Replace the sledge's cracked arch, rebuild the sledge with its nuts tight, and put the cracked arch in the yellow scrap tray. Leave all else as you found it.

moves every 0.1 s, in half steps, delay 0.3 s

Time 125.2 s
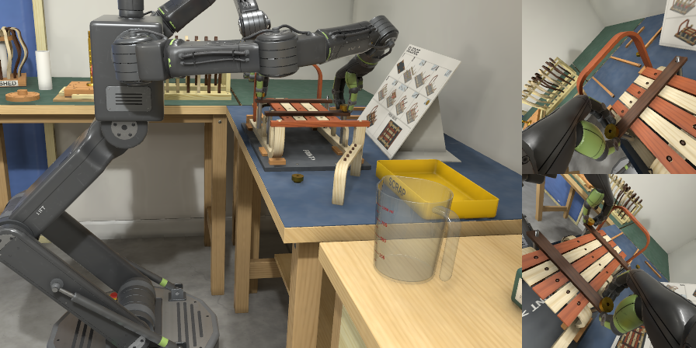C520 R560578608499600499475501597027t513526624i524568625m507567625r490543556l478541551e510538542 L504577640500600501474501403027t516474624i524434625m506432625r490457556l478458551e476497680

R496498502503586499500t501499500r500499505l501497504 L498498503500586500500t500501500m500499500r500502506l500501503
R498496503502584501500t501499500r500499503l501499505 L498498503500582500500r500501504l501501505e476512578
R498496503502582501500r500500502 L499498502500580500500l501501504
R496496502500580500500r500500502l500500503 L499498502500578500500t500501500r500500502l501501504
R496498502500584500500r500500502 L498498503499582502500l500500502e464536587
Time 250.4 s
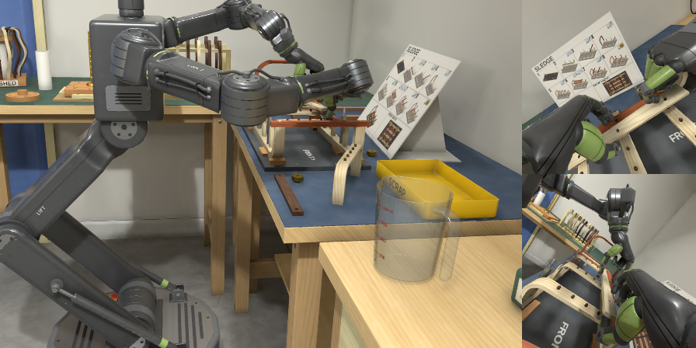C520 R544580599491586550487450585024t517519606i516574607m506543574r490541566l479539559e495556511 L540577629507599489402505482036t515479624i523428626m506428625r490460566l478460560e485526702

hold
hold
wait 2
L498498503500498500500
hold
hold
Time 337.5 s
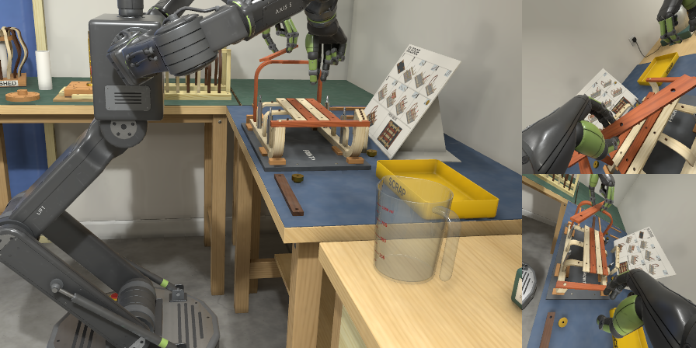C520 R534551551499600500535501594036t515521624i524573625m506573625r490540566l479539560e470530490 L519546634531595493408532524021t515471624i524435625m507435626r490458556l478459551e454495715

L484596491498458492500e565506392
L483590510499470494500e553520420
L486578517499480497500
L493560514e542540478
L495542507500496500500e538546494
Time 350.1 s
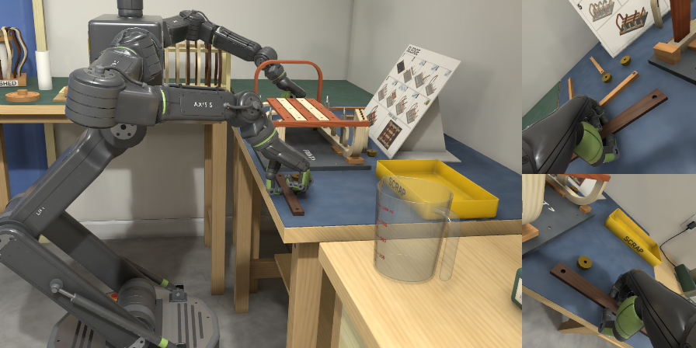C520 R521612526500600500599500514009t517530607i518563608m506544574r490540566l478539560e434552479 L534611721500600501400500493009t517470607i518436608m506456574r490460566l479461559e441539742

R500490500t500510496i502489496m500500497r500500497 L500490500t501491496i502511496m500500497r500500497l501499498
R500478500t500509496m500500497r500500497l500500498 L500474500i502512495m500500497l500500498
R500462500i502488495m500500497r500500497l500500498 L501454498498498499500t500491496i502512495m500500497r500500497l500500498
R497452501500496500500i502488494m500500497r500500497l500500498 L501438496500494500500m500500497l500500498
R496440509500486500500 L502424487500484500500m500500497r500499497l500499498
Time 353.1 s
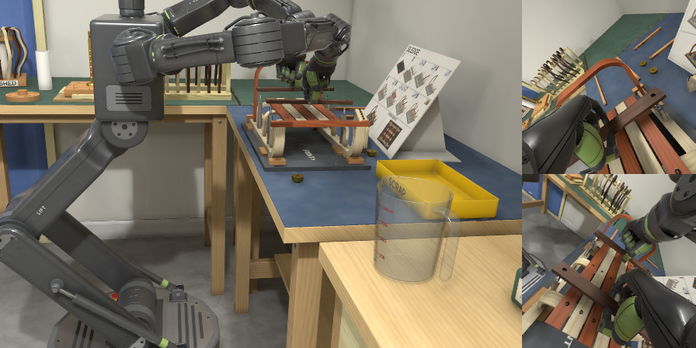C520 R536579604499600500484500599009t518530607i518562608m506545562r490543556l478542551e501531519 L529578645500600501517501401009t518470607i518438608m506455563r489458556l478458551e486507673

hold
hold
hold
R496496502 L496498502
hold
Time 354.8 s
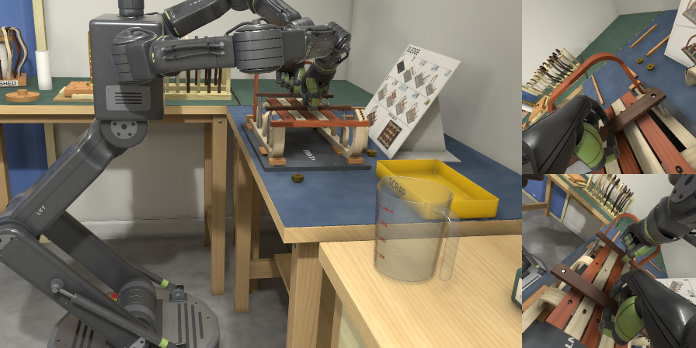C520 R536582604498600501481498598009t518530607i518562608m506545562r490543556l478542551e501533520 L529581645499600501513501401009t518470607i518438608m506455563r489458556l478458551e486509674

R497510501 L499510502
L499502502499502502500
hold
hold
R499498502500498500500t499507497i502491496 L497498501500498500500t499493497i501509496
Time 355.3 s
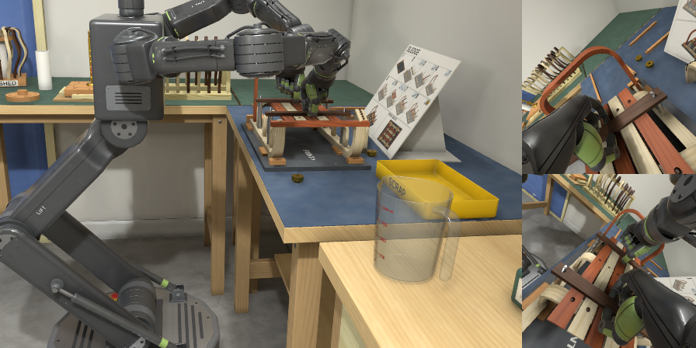C520 R536585604498600501481498598009t518530607i518562608m506545562r490543556l478542551e501535519 L529584645498600501513501401009t518470607i520438608m506455563r490457556l478458551e487511674

Rt500502499i501497499 Lt500498499i500503499
Rt500499500i500501500 Lt500501500i500499500
R496496502t499496500i499503500 L499494502500502500500t500504500i500497500
R496490502t499494501i499505500 L498474503t500506500i500495500
R497484501t499490500i499510499m500499505r500498504l500498503 L496450502t498510500i498490499m500501505r500502503l501502503
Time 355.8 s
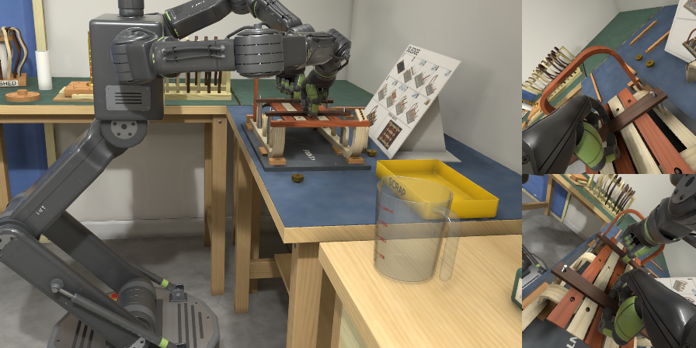C520 R536585604498600502480498598010t518529607i518563609m506545562r490543556l478542551e502535520 L529584645498600501514501401010t518470607i519437609m506455563r490457556l478458551e487511673

R497480501t499495499i499508499m500498507r500499504 L496432502t499505499i498493499m500500506r500501503l500501503
R499478502500502500500i500504499m500499509r500498507l501498506 L497420501i498496499m500500506r500502506l500501504
R499478502m500500506l501500504 L499416502t500499500m500500506e477464494
R496480502t500501500m500501504r500500503l500500502e499486504 L499418502i499500500m500501505r500500504e478464490
R496482502r500500502l500500502 L497428501r500500502l500500502e477466487
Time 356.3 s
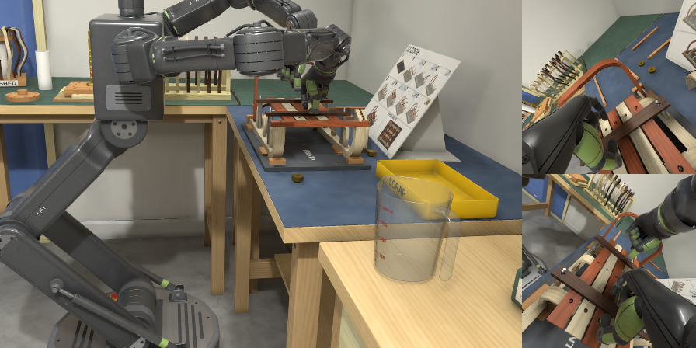C520 R536582604498600502481498598023t516520606i517573608m506543570r490541561l478540555e501534519 L529571645498600501513501401023t517479606i518427608m506456569r490459560l478459554e484505674

R498484503r500500502 L497442501r500500502e478468483
R499490502m500500501 L496468502m500500501r500500502e485480487
Rr500500501l500500501 Lr500500502l501500501
hold
hold
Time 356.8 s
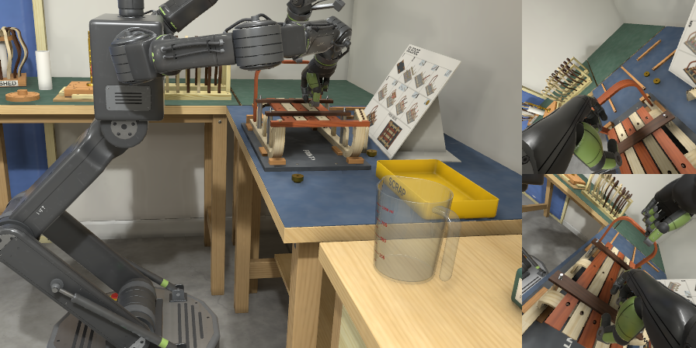C520 R536578604498600502481498598022t516521606i517573607m506544574r490541565l478540558e501531520 L528554645498600501513501401022t517479607i517427608m506457574r490459565l478460557e478496671

Ll500501501
Rl501499501
Lt500500501i500499502m500500501
L499498502t501505508i500492510m500499511
Lt501516516i501480517m499488533
Lt501526515i503473513m499459546
Lt497527507i507479505m501445535l501500501
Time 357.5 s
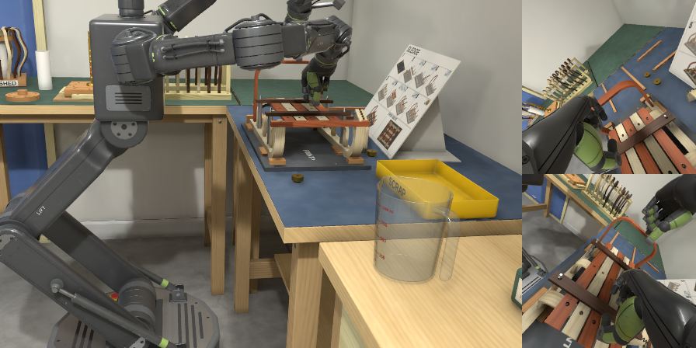C520 R536578605498600502481498598022t516521606i517573607m506544574r490540566l479539560e501531520 L528554645498600501513501401023t517479608i516426609m506457575r490460566l478461559e478496671

Lt497516500i503490499m501457515
Lt498507498i504497499m501474501
Lm500489499
Lt500501500
Lm500499500
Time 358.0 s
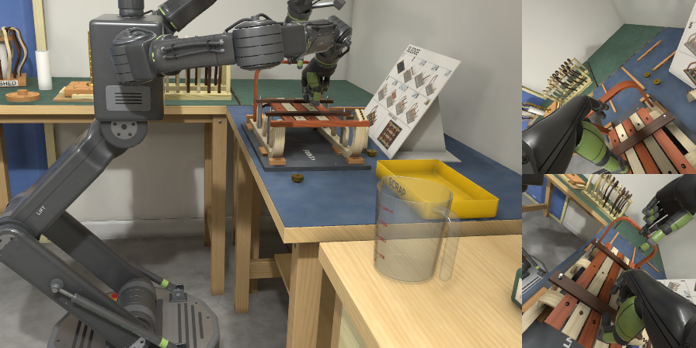C520 R536578605498600502481498598022t516521606i517573607m506544574r490540566l479539560e501531520 L529554645498600501513501401094t516510624i521396625m506405626r490460566l479461560e478496671

Rt501499501i500501502m500500501
Rt501495509i500508511m499501512
Rt502484516i502520517m499512533
Rt500474515i503524513m499541546
Rt500473507i505518505m501555535
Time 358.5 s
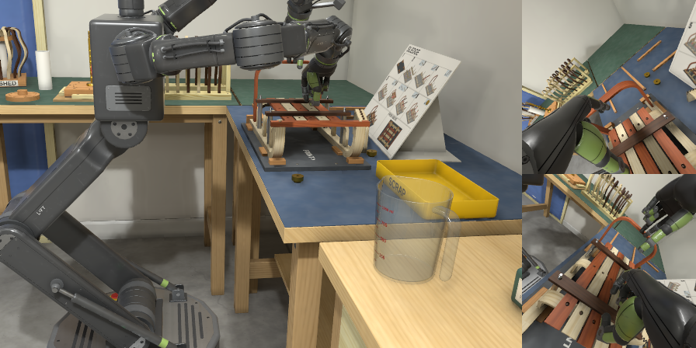C520 R536578605498600502481498598023t517521607i517574609m506544575r490540566l479539560e501531520 L529554645498600501513501401096t515512623i524398625m506394625r490460566l479461560e478496671

Rt498484500
Rt498493498i504506499m501525501
hold
hold
Rm500502500
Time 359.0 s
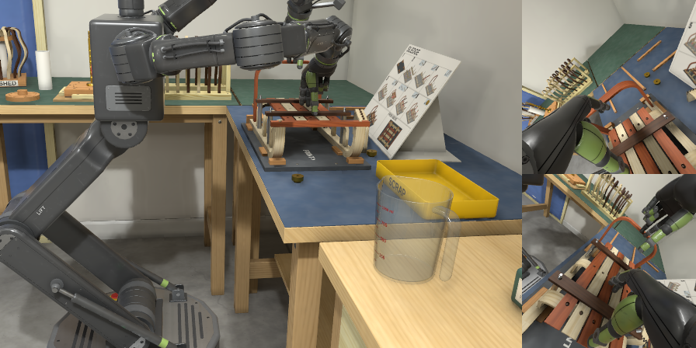C520 R536578605498600502481498598096t517489623i522602625m506598626r490540566l479539560e501531520 L529554645498600501513501401096t515512623i524398625m506394625r490460566l479461560e478496671

hold
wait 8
R494484484500506500500t500511502i500495501m500494500 L523488516498508499500t500490501i500504500m500507500
R493470461500514500500t500518502i500488501m500487500 L553478532499516497500t500484501i500510500m500513500
R493466437498522499500t500516501i500486500m500488500 L575476547501522498500t500485500m500513500
R491474421498526499500t500511500i500489500m500488500 L582482557500524500500t500488500i500505498m500512500
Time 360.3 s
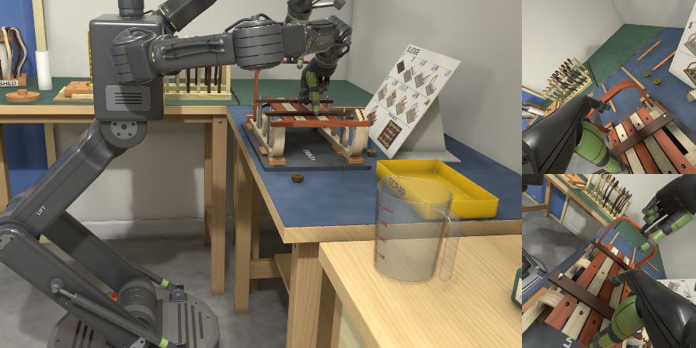C520 R536578604498600502481498598096t515488623i524606624m506606625r490540566l479539560e500531519 L529554645498600501512501401096t515511623i523398626m506394625r490460566l479461560e479497671

R491482411500528500500t500512500i500488500m500488500e443498432 L578504570500526500500t500486500i500508499m500512500e516526516
R492488409500528500500t500514500i500487500m500488500e439502436 L569526584499526497500t500486500i500511500m500512500e512524532
R492492409499528502500t500506500i500488500m500488500e439510441 L559544591499524497500i500512500m500512500
R491496411497526501500t500503500i500495500m500490500e440516446 L545558589499522497500t500497500i500511500m500505500e514542561
R492502409498526499500t500502500i500495500m500495500e437520450 L538570586499522497500t500499500i500505500m500505500e513556577
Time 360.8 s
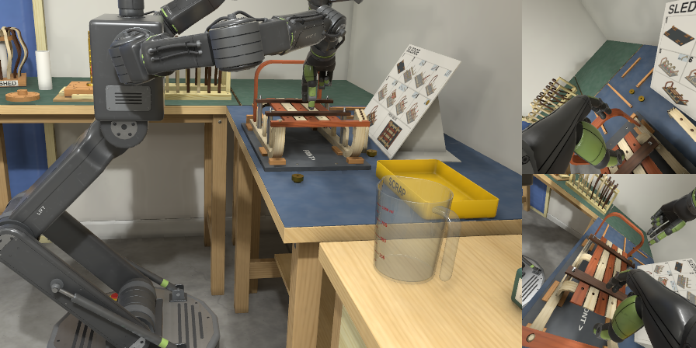C520 R535571584499600502504498600058t515512625i524584625m506586625r490540566l479539560e486530501 L550552660498600501491500400058t515487624i523413625m506415625r490460566l479461560e483503675

R492512412498528499500m500497500 L530576584499524497500t500502500i500501500m501500500e508556576
R488532422499530502500t500500499i500499500m500499500 L519578581501524498500t500496500i500502500m500503500r500500499l500500499
R485554434499530502500t500506499i500497500m500496500r500500499l500501499 L512582581501524498500t499498500m500502500l500501500
R482572456497526501500t499500500i500499500m501500500r500500501l500501500 L509582579499524497500t500494499i500504499m500503499l500500499
R480580472498524499500t500507499i500496499m500497499r500500499l500500499 L509582579498524499500t500501500i500501500m501500500l500500501
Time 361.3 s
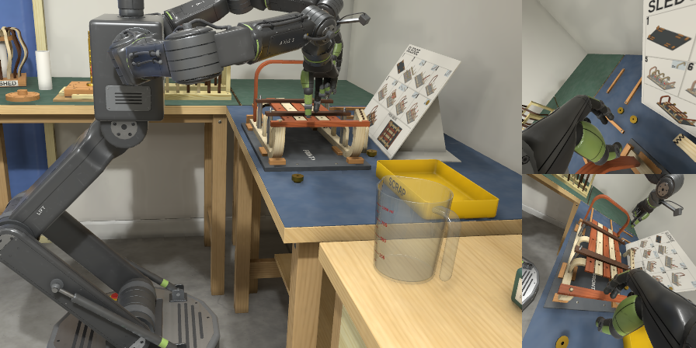C520 R533573559500600501530499595040t515519625i524574625m506574625r490540566l479539560e468536488 L562570683499600500470500405043t516482624i523424625m506424625r490460566l479461560e485515694

R482582483498524499500t500499500i500501500m500501500r500500501l500499500 L508582576498524499500t500501500m500500501
R483578486498520499500 L506578569499522497500m500500501
R485562490500516500500t500497501l500500501 L503564556501518498500
R489542495500512500500 L502544540500512500500
R494520498 L501520520500506500500l501500500
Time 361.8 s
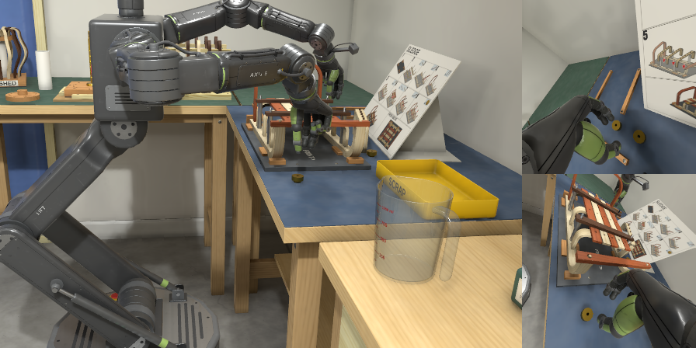C520 R529594549499600500553500585035t515522624i524572625m506572625r490540566l479539559e456544483 L565593704499600500449500414038t515479624i523427625m506426625r490460566l478461560e481527709

hold
L499498502
hold
R498498503
R498508503 L497508501499500497500
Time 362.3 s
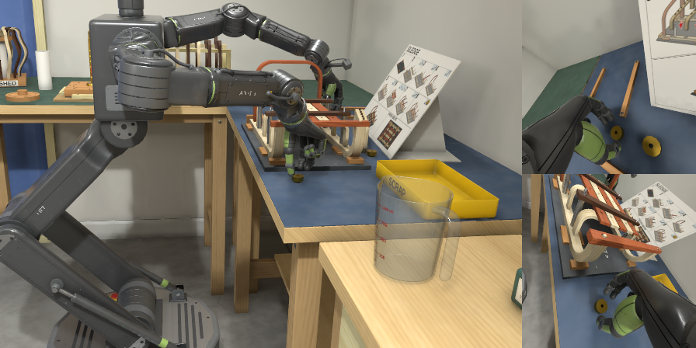C520 R527602547499600500558500581038t515520625i524573625m506573625r490540566l478539560e454545482 L566602711499600500442500418038t515479624i523427625m506427626r490460566l479461560e480531712

R498516503498500499500 L497518501
R496520502 L497522501
R496518502 L497518501
R499510502 L497510501
hold
hold
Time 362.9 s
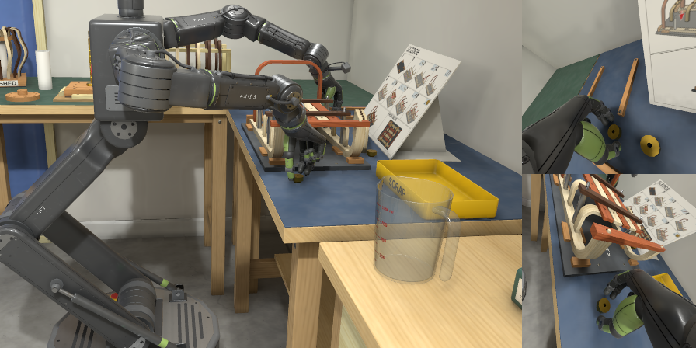C520 R527606548500600499558501581038t515520625i524573625m506573625r490540566l478539560e455545482 L566605711500600500442500418038t515479624i523427625m506427626r490460566l479461560e481534712

hold
Rt500513500i500488500m500489500 Lt500489501i500512500m500512500
Rm500488500
Rt500513500i500487500m500488500 Lt500488500i500513500m500513500
Rt500502498i499499499m500501499r500500499l500500499 Lt500498499i500502499m500502499
Rt501508497i499498498m500500498r500500497l501500498 Lt501492497i499502498m500503497l500500499
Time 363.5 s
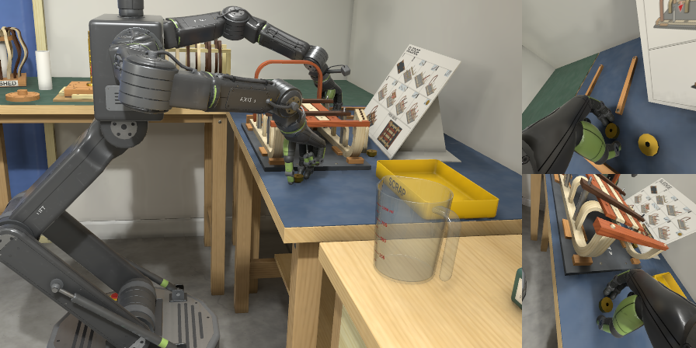C520 R527607548500600499558501581032t515523625i524570626m506570625r490540566l478539560e455545482 L566606711500600500442500418032t515477624i523430626m507430626r490460566l479461560e481534712

Rt502511496l501500497 Lt501485496i499504498m499504497r500500497l500500497
Ri499494499m500496499r500500497 Lt501483495i499506498m499506497
Rt501509498r500500497l501500497 Li499507498m499507497r500500497l501500497
Rt501508498i499492498r500500497 Li499508498m500508497r500500497
Ri499493498r500500497l500500498 Lt501486496l501499498
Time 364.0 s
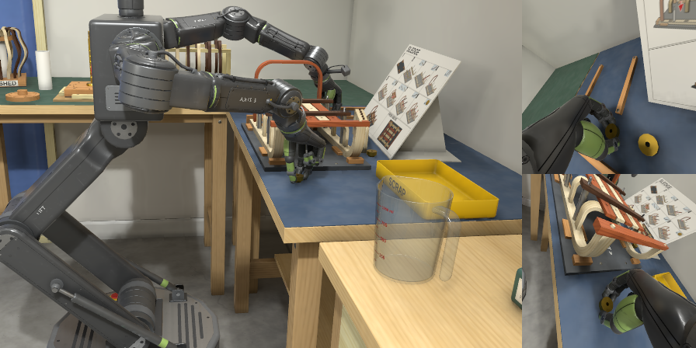C520 R527607548500600499558501581021t515530624i524566625m506565625r490540564l479539557e455545482 L566607711500600500442500418020t515471625i524436625m506436625r490460564l479461558e481534712

Rt501509498r500500497l500500498 Lr500500497l500500498
hold
Rr500501497l500501498 L499498502r500499497l500500498
hold
hold
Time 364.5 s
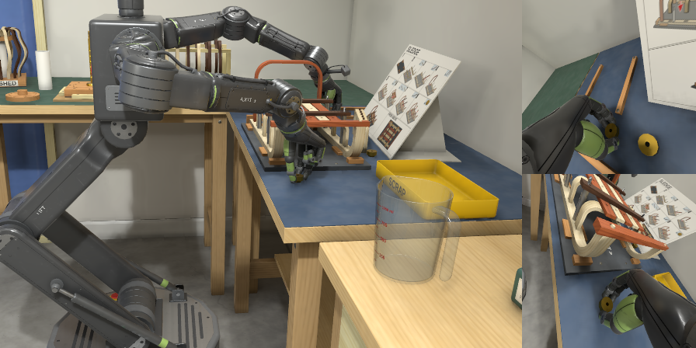C520 R527607548500600499558501581020t515529624i524565626m506564625r491540559l479539554e455545482 L566606711500600500442500418020t515471624i524436625m506436625r490460560l479460554e481534712

Rr499501499l500501499 Lr500499498l500499498
R497486501 L497486501
R497464501 L497466501
R497436505500494500500r500501499l500501499 L497440491498496499500r499498499l500499499
R492410512500484500500 L496418473498490499500
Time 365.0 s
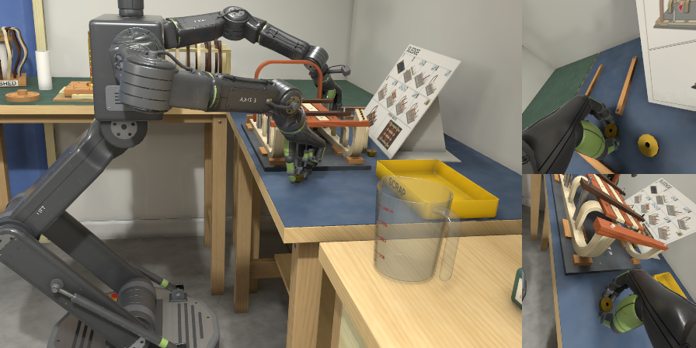C520 R527606547500600499558501581020t515529624i524565626m506564625r490542557l478541552e455545482 L566606711500600500442500418020t515471624i524437625m506436625r490458556l478459551e480534712

R488398521500472500500t502511497m500496498r500501499 L495410451500484500500
R487396530500458500500t502513497i499493498m500495498 L494412428502476501500
R483408542500448500500t502514496i499492497e548466518 L494420416502472501500e526462433
R479420556501444503500 L493424411500470500500e526460423
R476440571499446502500 L491428411499470502500
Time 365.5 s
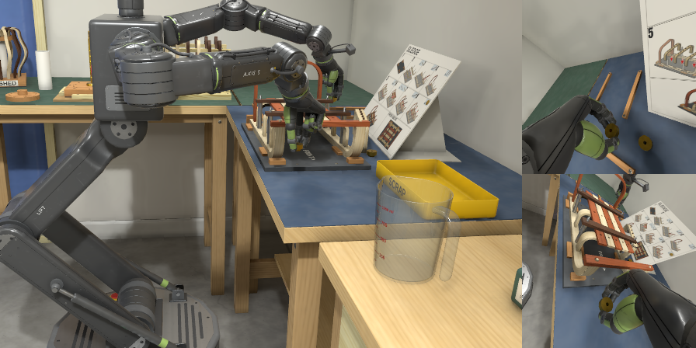C520 R525583552500600500541500591020t515529624i524565626m506564625r490543556l478542551e458542483 L565586701501600500452501412020t515471624i524437625m506436625r489457555l478458550e482524707

R473458586500446500500i498492498 L490430408499470502500
R472470594500446500500 L487438406500468500500
R471476599502446501500e575468556 L484442404500466500500
R471480599502448501500e574468565 L476460401500466500500
R471482599500448500500e574472575 L464484400500464500500e517524412
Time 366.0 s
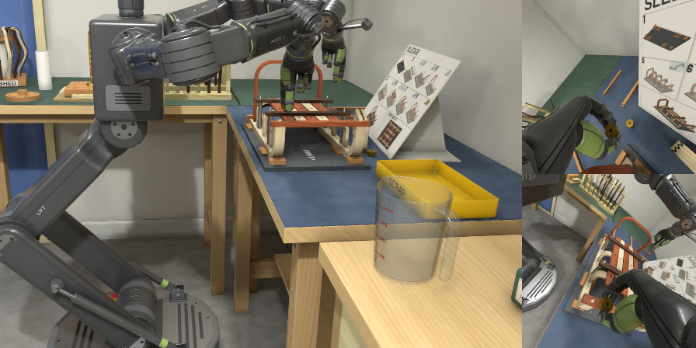C520 R519569572500600499489501599020t515530624i524565625m507564625r490543556l478542551e476532493 L563567675500600500480500402020t515471624i524437625m506436625r489457555l478458550e488517684

R471496592500452500500e569484576 L460516414499466502500
R477516579500460500500e556496567 L464542439499474502500
R484532555502472501500e538506548 L474550463500484500500
R491536528502486501500 L487544484
R495526507 L493528495
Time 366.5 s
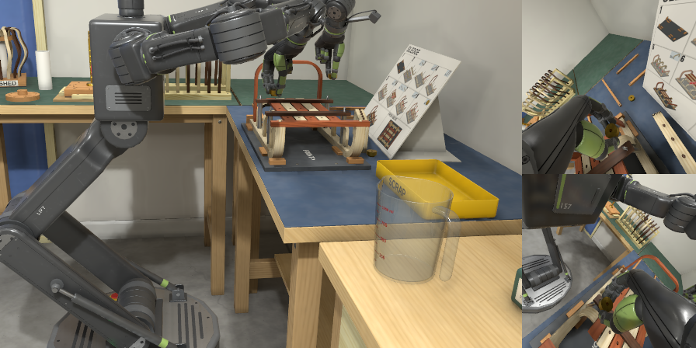C520 R512568596499600499446500584020t515530624i524565625m507564625r490543556l478542551e495526512 L555566651500600500510500401020t515471624i524437625m506436625r489457555l478458550e492522664

R496512499 L496510499
hold
L498498503
hold
R501500503 L498502503
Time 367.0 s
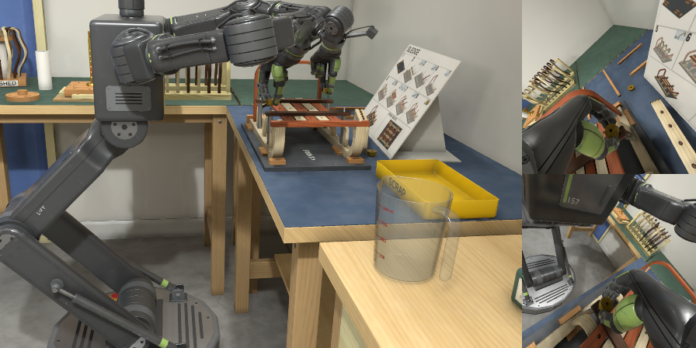C520 R511574600499600500441499581020t515530624i524565625m507564625r490543556l478542551e497529515 L554573648500600501513501401020t515471624i524437625m506436625r489457555l478458550e493525664

R501504503 L496506502
R499506502 L496508502
R497506501 L498508503
R496508502 L498508503
R496508502 L496508502
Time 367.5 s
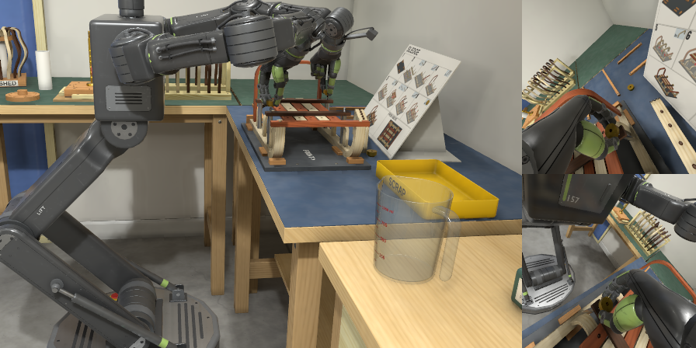C520 R512575600499600500441499581020t515530624i524565625m507564625r490543556l478542551e497529515 L554575649500600501513501401020t515471624i524437625m506436625r489457555l478458550e493526665

R499506502 L496506502
hold
hold
hold
R497498501498536499500t501513496 L499500502500536500500e499502540
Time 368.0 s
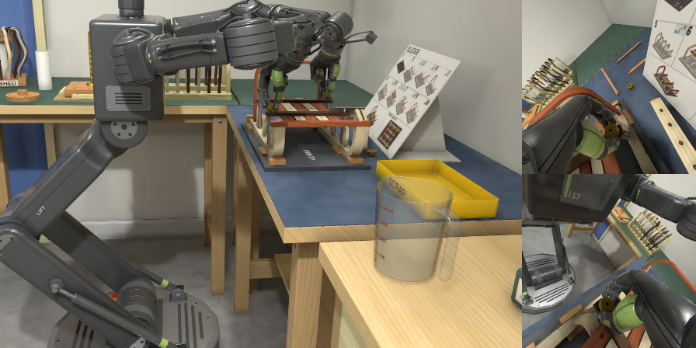C520 R511577600499600500441499581020t515530624i524565625m507564625r490543556l478542551e497530515 L554577649500600501513501401020t515471624i524437625m506436625r489457555l478458550e493527665

R496498502498574499500 L499498502500574500500
R494496501500586500500 L496496502498586499500
R494496501501584498500e457472461 L494496501500584500500e480478579
R496496502501580498500e459454474 L496498502500580500500
R498496503500580500500 L496498502499578502500
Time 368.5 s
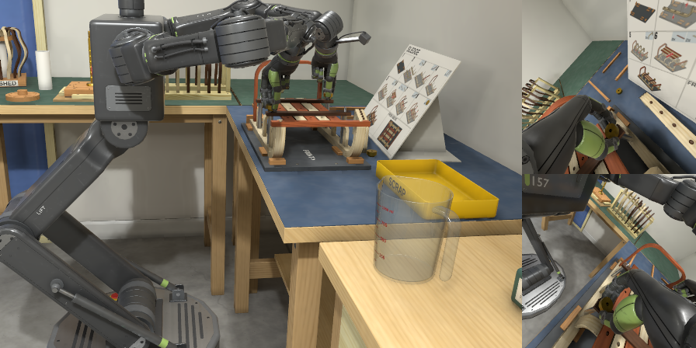C520 R511577600499600500480500598020t514530624i524565625m507564625r490543556l478542551e491528507 L554577649500600500470500404020t515471624i524437625m506436625r489457555l478458550e492524679

R498496503499578502500 L496498502499576502500
R496496502500574500500 L498498503498574499500
R496496502500576500500e493444524 L498498503498576499500
R498496503500578500500 L496498502500576500500
R498496503500580500500 L496498502500578500500
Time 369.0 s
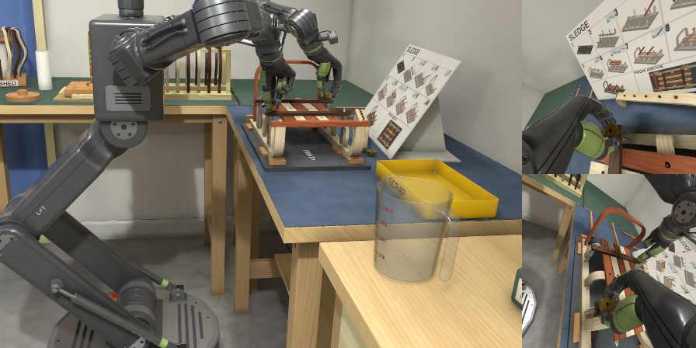C520 R511577600499600500544501590020t514530624i524564625m507564625r490543556l478542551e484519504 L554577649500600501418500443020t516471624i524437625m506436625r489457555l478458550e487522694

R499496502500580500500e518448566 L498498503499578502500
R499496502500582500500 L498498503499580502500
R498496503500586500500 L498498503498582499500
R498496503500586500500t504513497m499495498e520454601 L498498503498584499500
R498496503499586502500 L498498503500586500500
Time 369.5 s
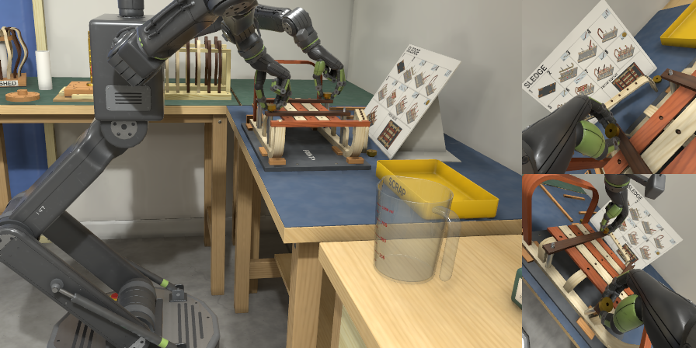C520 R511577600499600500593501537020t514530624i524564625m507564625r490543556l478542551e486505515 L553577649499600501401499513020t516471624i524437625m506436625r489457555l478458550e480527710

R497496501499586502500 L498498503499586502500i498509497m500507498e517530485
R497498501500588500500 L499498502499586502500
R499498502500592500500e509488586 L499498502500590500500
R499496502499592502500 L497498501500592500500
R497496501499582502500 L497498501499582502500
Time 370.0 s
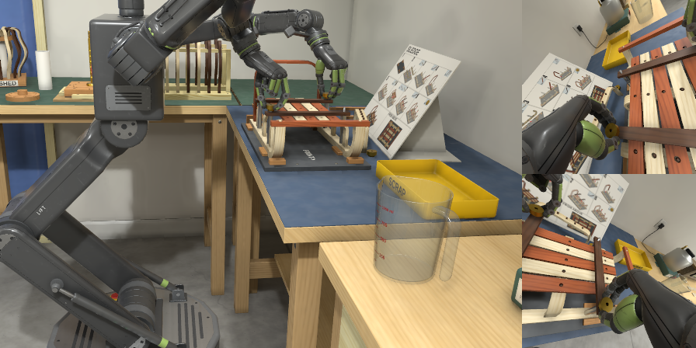C520 R511577600500600500591501458020t515530624i524565625m506564625r490543556l478542551e491494540 L553577650500600500440500580020t516471624i524436626m506436626r489457555l478458550e480536714

R497498501500570500500 L497498501501570503500
R497498501500562500500 L497500501502564501500
R497496501500554500500 L496498499503556499500t499486496
R497496501500532500500 L496498499502534501500
hold
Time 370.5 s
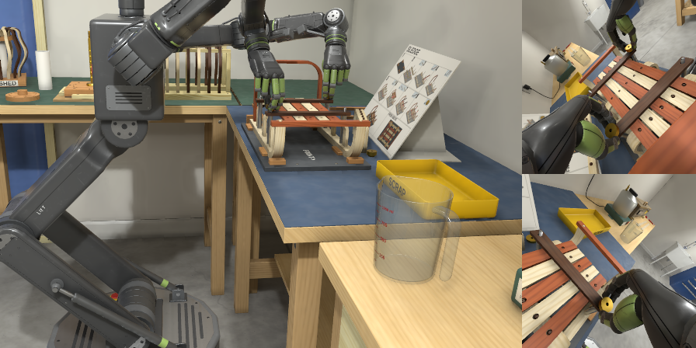C520 R511577601499600500532500405020t515530624i524565625m506564625r490543556l478542551e494494559 L554577650499600500517500599020t516471624i523436625m507436626r489457555l478458550e491540692

L494498501
L494498501501500498500
hold
R500496500
Rt501509497i499494498m500497499 Lt500490497i499506498m500506498
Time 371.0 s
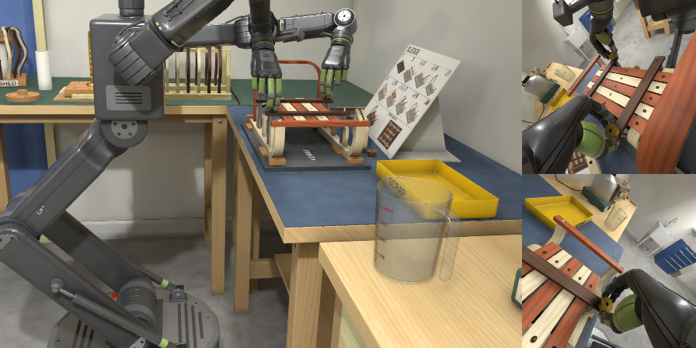C520 R511577601499600500518500402020t515530624i524565625m506564625r490543556l478542551e494495560 L554577649499600500532500595020t515471624i523436625m507436626r489457555l478458550e493539684

Rt500503500i500498500m500499500 L497498501500498500500t500497499i500502499m500502499
R497498501500492500500t500499500i500501500m500501500 L497498501500492500500t500501500i500499500m500499500
R497498501500468500500t500497500i500504500m500504500 L496500502500470500500t500503500i500497500m500497500e483504556
R497498501500446500500t500494500i500505500m500506500 L494498501500448500500t500505500i500495500m500494500
R497496501500438500500t500494500i500505500m500506500r500499502l500499501e489490473 L494498501500436500500t500505500i500494500m500493499r500501502l500501501
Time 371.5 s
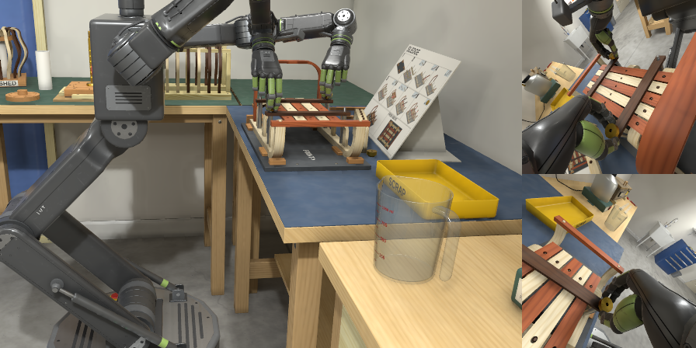C520 R511577601499600500520500402022t515528625i524566626m506564625r490543556l478542551e494495560 L554577649499600500529500596022t515472624i524435625m507435626r489457555l478458550e493539685

R497496498501432498500t500497500i500502500m500503501r500498506l501498505 L497496498498428499500t500503500m500496499r500502506l501502505
R497498498501418498500r500499504l500499504 L497496498498418499500i500498500m500499500r501504506l501501504e458480575
R497500498500410500500r500499506l501499506 L497496498500410500500m500501500r500501506l501501506
R498498496500410500500m501500500r500499505 L497498498500410500500i500501500r500500504
R498498496500416500500r500499505l501499503e490516416 L498496496498414499500r500499503l501501504
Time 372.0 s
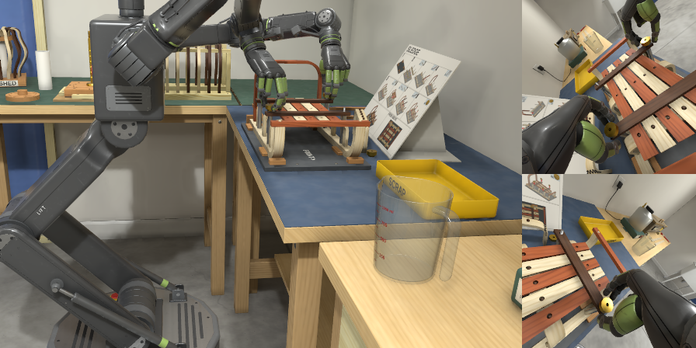C520 R511577601500600500573500432033t515523625i524571626m506571626r490541560l478540554e492493550 L553577650499600501468499595034t515477624i524429625m507428625r490459561l478460554e484538708

R499498497500418500500r500500502l500500502 L498496496498418499500r500500502l500500502
R498498499502418501500r500500501l500500501 L498498496500418500500l500500501
R498500496502420501500e482542405 L497498498500418500500
R499500497501420498500 L498496496500418500500e515480471
R498498499501420498500 L499496497498418499500
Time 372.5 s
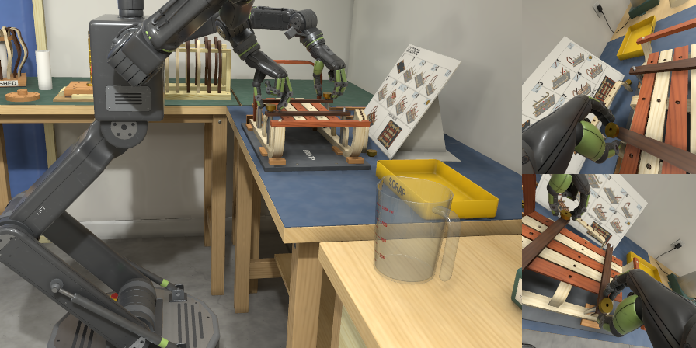C520 R511577601499600500600501507033t515523625i524571626m507571626r490540566l479539559e489499527 L553577650499600501410499543033t515477624i524429625m507429625r490459566l478461559e478527713

R498498499500420500500 L500500500500418500500
R499498497500420500500 L500498500500420500500
R498498499501424498500 L498498499500424500500
R499498502501428498500 L497496501500426500500e525486435
R499498502500428500500e517564485 L497496501500426500500
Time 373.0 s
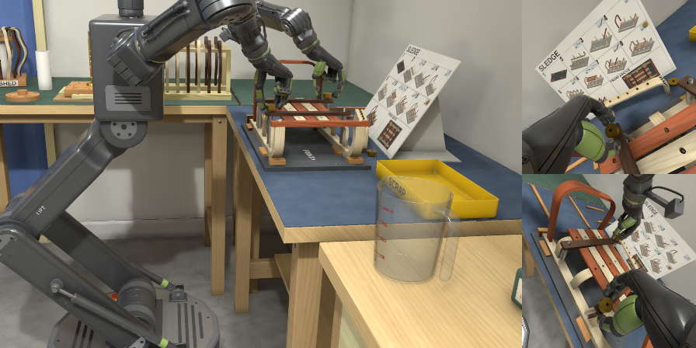C520 R511577600499600500568501573033t515523625i524571626m507571626r490540566l479539559e484512507 L553577649500600500405500469033t515477624i524430625m507429625r490459566l478461559e483522703

R500498500498422499500e533586494 L497498501500424500500
R500500500498416499500e542588509 L498500499500418500500
R499500502501412498500e547584527 L500500500500412500500
R499500502500408500500 L499498502500410500500
R498498503500406500500 L496498502500410500500
